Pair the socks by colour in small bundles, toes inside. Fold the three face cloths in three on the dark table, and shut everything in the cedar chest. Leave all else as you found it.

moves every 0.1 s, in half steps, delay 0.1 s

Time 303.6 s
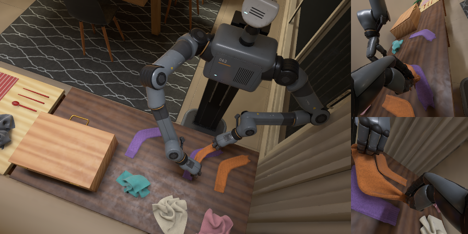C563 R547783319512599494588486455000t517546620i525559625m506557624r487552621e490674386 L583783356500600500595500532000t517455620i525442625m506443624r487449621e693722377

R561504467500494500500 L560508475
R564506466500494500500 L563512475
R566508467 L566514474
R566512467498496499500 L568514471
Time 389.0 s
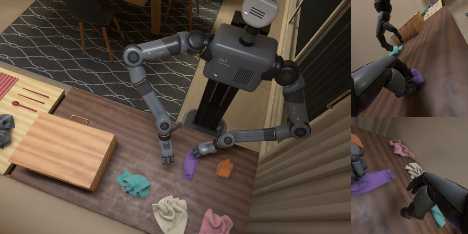C563 R512788341501600498517498401052t517513624i527581625m506581625r484581621e465686424 L557807351478597493593523528011t517468624i525440625m506442625r487448621e671730361

Lt500494500i499506500m500506500
Lt500493499i499506499m500507499r500502500
Lt500492499i499507499m500502499
Lt500496499i499508499
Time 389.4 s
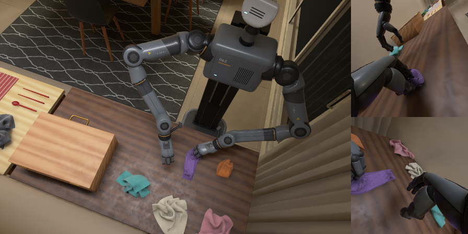C563 R512788341501600498517498401052t517513624i527581625m506581625r484581621e465686424 L556807351478597493593523528005t517466625i524443625m506445626r487452621e671730361

Lt501493498i500505499m500504498
Lt502480493i499511495m500509497
Lt504468487i499517492m500512495
Lt505463483i498519490m500513494
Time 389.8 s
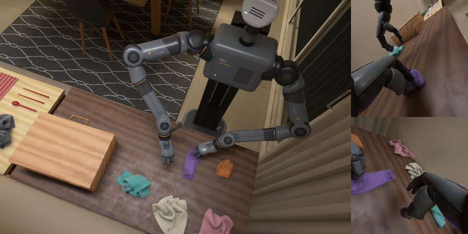C563 R512788341501600498517498401052t517513624i527581625m506581625r484581621e465686424 L556807351478597493593523528004t516466624i524446626m506445625r487452621e671730361

hold
R497500501 L503502499
R494500501 L503496499502498497500
R491500503 L500492500502498494500
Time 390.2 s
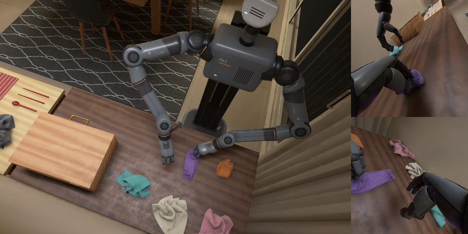C563 R511788341501600498517498401052t517513624i527581625m506581625r484581621e465686424 L557807351479598494593522529001t516462624i524444626m506445626r487452621e671729360

R488498507 L496488499502498494500e487476469
R487498508 L494482498503498492500e485472466
R484498509 L497480498504498491500e484472467
R483498510 L497482498503498488500
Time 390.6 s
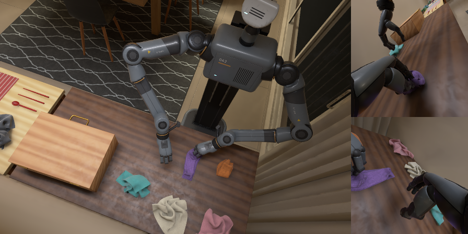C563 R509787343500600498517498401052t517513624i527581625m506581625r484581621e465685426 L556804351484599495594517530001t516463624i524445626m506445626r487452621e669726356

R483498510 L494484498503496488500
R482498509 L491484499503492488500
R479498510 L491484496505490486500
R478498512 L489482495506486485500
